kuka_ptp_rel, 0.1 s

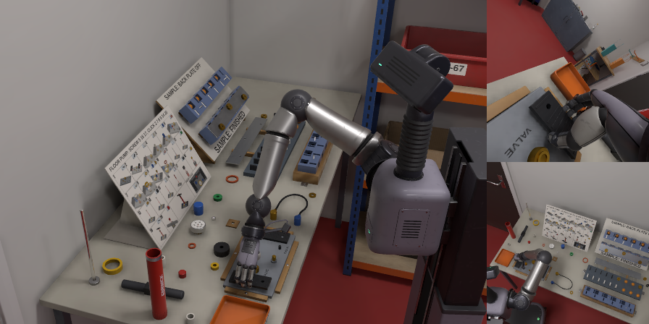R joints 121 24 30 114 2 -4 -85, 425 2 32, 4 1 -100, 25 97 2, 39, tips 13 9 104, 18 61 105, 4 61 105, -11 60 102. Torso joints 702. Base. Camera 400 1149 1126, 3 -85 -53, -100 -4 0

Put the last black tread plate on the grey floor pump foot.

PTP_REL {A1 -0.35, A2 -0.01, A3 0.08, A4 -0.18, A5 -0.10, A6 0.10, A7 -0.07}
GRIP(24.5)
